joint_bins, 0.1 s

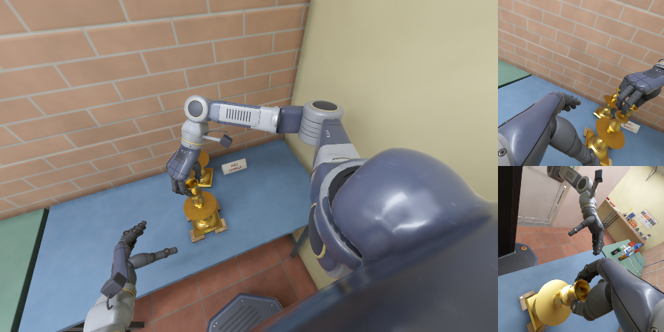R joints 41 78 -88 79 113 -77 -74, 468 -115 255, 0 0 -100, -31 95 0, 30, tips 14 22 125, 24 67 126, 6 67 126, -10 40 66, -22 39 60. L joints -20 -27 1 126 13 -34 51, 387 33 241, 31 -78 -55, -94 -33 -6, 96, tips 15 12 123, 21 -106 124, 4 -106 125, -13 -107 122, -28 -104 102. Torso joints 705. Base. Camera 94 -48 761, 50 -39 -77, -61 -79 0

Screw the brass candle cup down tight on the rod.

140 130 121 147 115 154 169 38 129 133 126 128 126 127 128 126 127 128 128 127 128 128 127 128 128 128 128 128 128 128 255 128 128 128 128 128 128 128 128 128 128 128 128 128 128 128 128 128 128 128
